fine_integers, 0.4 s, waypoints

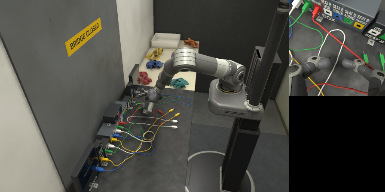R 588 53 75, 49 24 -84, 43 -90 -1, 23, tips 0 -24 158, 30 124 157, 0 22 160, -30 130 152. Camera 226 1206 1047, 24 -78 -58, -96 -27 -3
58767,5306,7504,-28163,-6388,-8367,2288,0,-2419,15807,3035,12429,15653,0,2199,16002,-3034,13001,15157

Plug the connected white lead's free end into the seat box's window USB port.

60413,-2914,5075,-26596,-8191,-10754,2308,0,-2411,15799,3034,12435,15645,0,2263,16020,-3034,13726,14029
